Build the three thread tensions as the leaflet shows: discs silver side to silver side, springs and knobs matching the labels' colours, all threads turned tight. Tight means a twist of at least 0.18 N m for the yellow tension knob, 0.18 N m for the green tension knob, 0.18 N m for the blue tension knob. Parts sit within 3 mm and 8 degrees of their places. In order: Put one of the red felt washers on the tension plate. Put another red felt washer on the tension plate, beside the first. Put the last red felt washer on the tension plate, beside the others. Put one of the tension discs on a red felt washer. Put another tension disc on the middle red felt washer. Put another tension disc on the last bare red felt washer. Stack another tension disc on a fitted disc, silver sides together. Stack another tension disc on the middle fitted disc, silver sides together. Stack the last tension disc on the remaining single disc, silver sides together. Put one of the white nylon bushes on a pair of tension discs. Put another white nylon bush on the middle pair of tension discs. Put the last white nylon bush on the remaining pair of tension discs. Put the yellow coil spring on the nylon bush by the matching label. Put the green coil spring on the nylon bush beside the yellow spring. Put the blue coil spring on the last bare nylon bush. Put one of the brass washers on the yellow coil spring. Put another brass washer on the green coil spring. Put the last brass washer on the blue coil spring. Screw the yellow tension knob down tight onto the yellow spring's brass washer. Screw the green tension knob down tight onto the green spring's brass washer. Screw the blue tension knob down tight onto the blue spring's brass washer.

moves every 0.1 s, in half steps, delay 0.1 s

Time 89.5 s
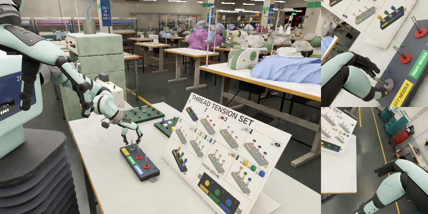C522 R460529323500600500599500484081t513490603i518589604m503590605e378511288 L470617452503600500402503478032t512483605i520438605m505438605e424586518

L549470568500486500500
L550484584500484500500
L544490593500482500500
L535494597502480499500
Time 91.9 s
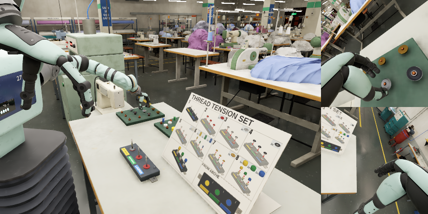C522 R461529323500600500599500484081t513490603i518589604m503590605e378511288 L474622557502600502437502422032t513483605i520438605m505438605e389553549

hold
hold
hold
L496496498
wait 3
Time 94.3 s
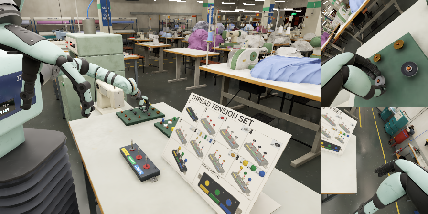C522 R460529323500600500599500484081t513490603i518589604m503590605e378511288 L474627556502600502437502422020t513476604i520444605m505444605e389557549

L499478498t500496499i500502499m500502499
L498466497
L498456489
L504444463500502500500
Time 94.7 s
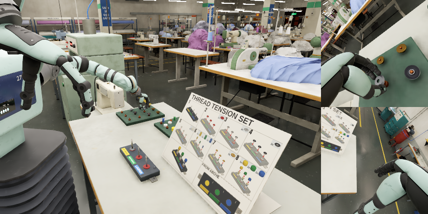C522 R460529323500600500599500484081t513490603i518589604m503590605e378511288 L474620555502600502437503422020t513477604i520444605m505444605e389552549

L508438434501506502500
L508452412500512500500
L509474399500514500500t501495499m500503499
L508488395500516500500t501494499i500503500
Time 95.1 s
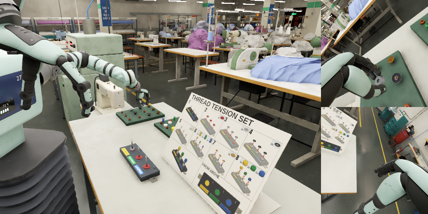C522 R460529323500600500599500484081t513490603i518589604m503590605e378511288 L476611538502600503432503427020t513477604i520444605m505444605e393548549

L508494395498516501500
L506496396498516501500t500494499
L505496395498518501500i499503499
L504498393497518499500
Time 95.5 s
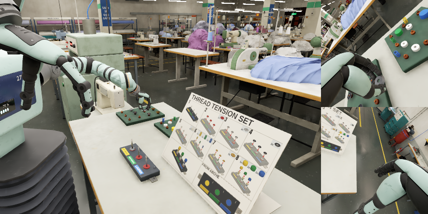C522 R461529323500600500599500484081t513490603i518589604m503590605e378511288 L478611515502600502423503436019t513476604i520445605m506444605e401557546

L503498394499516498500
L501496395500516500500
L499496396498516501500
L499498396498516501500
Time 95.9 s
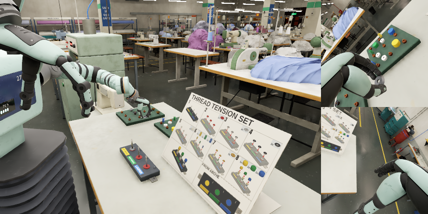C522 R460529323500600500599500484081t513490603i518589604m503590605e378511288 L479611491502600502416503446019t513476604i520445605m506444605e413569538

L496498396500516500500
L496496396499516498500
L494496395497516499500
L492498396498516501500
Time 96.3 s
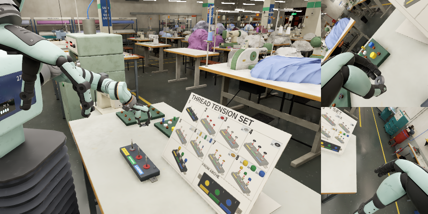C522 R460529323500600500599500484081t513490603i518589604m503590605e378511288 L479611468502600501410503457019t513476604i520445605m506444605e424579524

L492498396500516500500
L492500396500516500500
L492500399500512500500
L490500415497506499500
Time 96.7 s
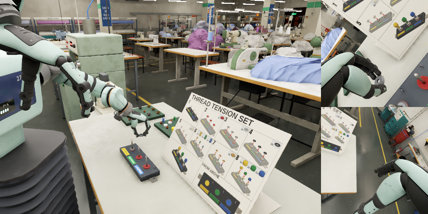C522 R460529323500600500599500484081t513490603i518589604m503590605e378511288 L478611445502600502406503467019t513476604i520445605m506444605e434585506

L490502436
L492506460
L495508479
L497504492t500495499i500502500
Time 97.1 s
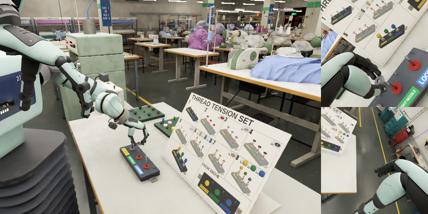C522 R460529323500600500599500484081t513490603i518589604m503590605e378511288 L477613435502600501406503467019t513476604i520445605m506444605e436588497

Lt500496499i500501500
hold
hold
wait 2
L498498504
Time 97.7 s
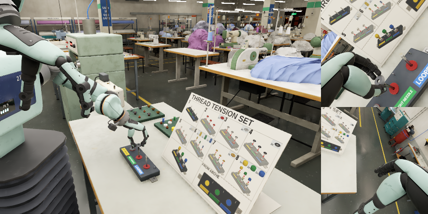C522 R460529323500600500599500484081t513490603i518589604m503590605e378511288 L477613434502600501405502467020t513476604i520444605m506444605e436588497

hold
L498496504
hold
hold
L497502499
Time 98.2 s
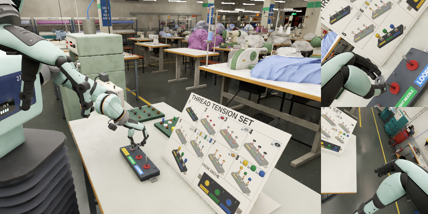C522 R460529323500600500599500484081t513490603i518589604m503590605e378511288 L477613435502600501406502467020t513476604i520444605m506444605e436588498

L497506499
L498508501
L497508502
hold
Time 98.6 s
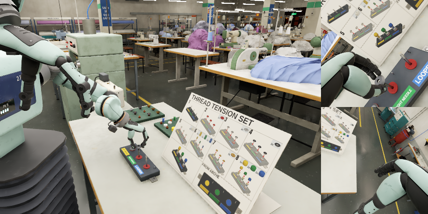C522 R460529323500600500599500484081t513490603i518589604m503590605e378511288 L476615434502600501406502467020t513476604i520444605m506444605e436589498

hold
hold
L498504501
L497514499
L498526501
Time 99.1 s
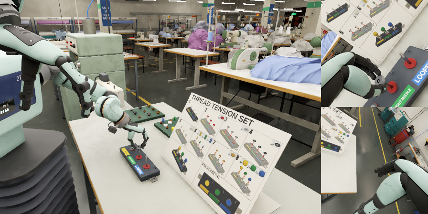C522 R460529323500600500599500484081t513490603i518589604m503590605e378511288 L476617434502600501406502467020t513476604i520444605m506444605e435589498

L498534501
L498532501
L498524501
L497516502
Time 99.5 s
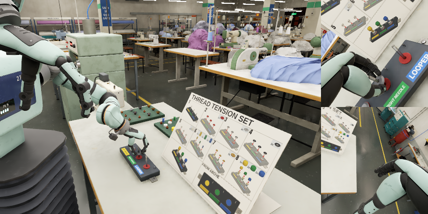C522 R460529323500600500599500484081t513490603i518589604m503590605e378511288 L476624434502600501406502467019t513476604i520445605m506444605e434591498

L497510502
L498504501
hold
hold
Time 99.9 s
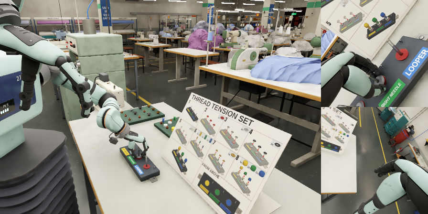C522 R460529323500600500599500484081t513490603i518589604m503590605e378511288 L476626434502600501406502467019t513476604i520445605m506444605e433591499

L498496501500502500500t500497500m500502500
Lt500499500i500501500m500501500
L498496501500502500500t500501500i500499500m500499500
L498496501500504500500t500501500i500498500
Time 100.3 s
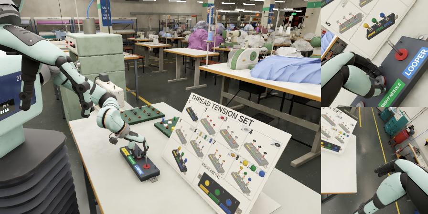C522 R460529323500600500599500484081t513490603i518589604m503590605e378511288 L476626434502600501405502469021t513477605i520445605m506443605e434591499

L498492501t500502500i500497500m500498500
L497488502t500503500i500497500m500497500
L497476502t500505500i500495500m500495500e509492499
L499462506m500497500e512488499
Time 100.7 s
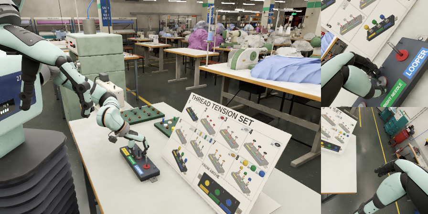C522 R460529323500600500599500484081t513490603i518589604m503590605e378511288 L476624434502600501405502470027t513480605i520441605m506440605e434590499

L501442516500496500500t500503500e509488503
L504432534500494500500e506484513
L506450566500488500500e494480541
L509472598502480499500
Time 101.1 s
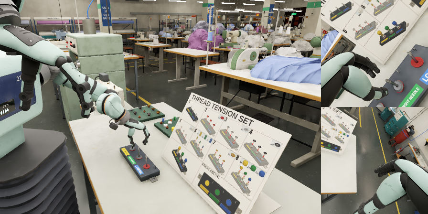C522 R460529322500600500599500484081t513490603i518589604m503590605e378511288 L477612442502600501406502465032t513483605i520438605m506438605e435586504

L508488611502476499500
L505494613500476500500
L502496613500476500500
L499498612501476502500
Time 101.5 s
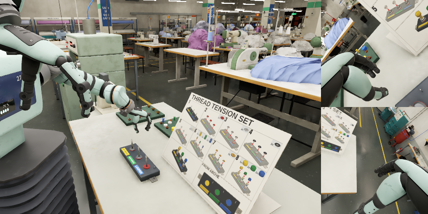C522 R460529323500600500599500484081t513490603i518589604m503590605e378511288 L479611467503600501414503449032t513483605i520438605m506438605e426581521

L495498610503476501500
L490498609502476499500
L487498608502476499500
L484496608502476499500
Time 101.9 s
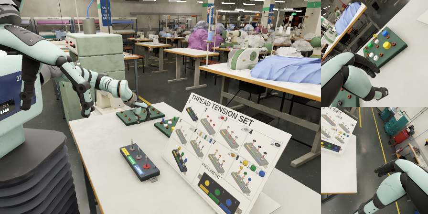C522 R460529323500600500599500484081t513490603i518589604m503590605e378511288 L477611491502600502425503434032t513483605i520438605m506438605e414572535

L481496607500476500500
L479498607501476502500
L475498605503478501500
L472496604502478499500
